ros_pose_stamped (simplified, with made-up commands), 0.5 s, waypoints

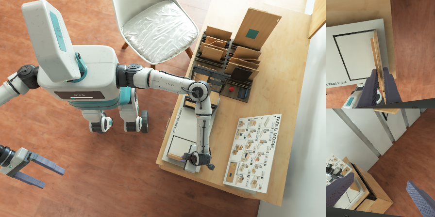R 505 -71 501, 38 65 -66, 35 -76 -55, 128. L 396 480 144, -9 -25 -96, 95 -33 0, 14. Base. Camera 541 380 1482, -31 -1 -95, 1 100 -1
right_pose: {position: {x: 0.5052, y: -0.0708, z: 0.5015}, orientation: {x: -0.906, y: -0.102, z: -0.246, w: 0.329}}
right_gripper: {position: 0.1280}
left_pose: {position: {x: 0.3956, y: 0.4796, z: 0.1439}, orientation: {x: 0.807, y: 0.575, z: -0.110, w: 0.077}}
left_gripper: {position: 0.0142}
base: {forward: 0.0000, left: 0.0000, turn_left: 0.000}

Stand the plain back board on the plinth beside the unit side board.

right_pose: {position: {x: 0.5052, y: -0.0707, z: 0.5015}, orientation: {x: -0.906, y: -0.102, z: -0.246, w: 0.329}}
left_pose: {position: {x: 0.3992, y: 0.4917, z: 0.1883}, orientation: {x: 0.799, y: 0.586, z: -0.110, w: 0.078}}
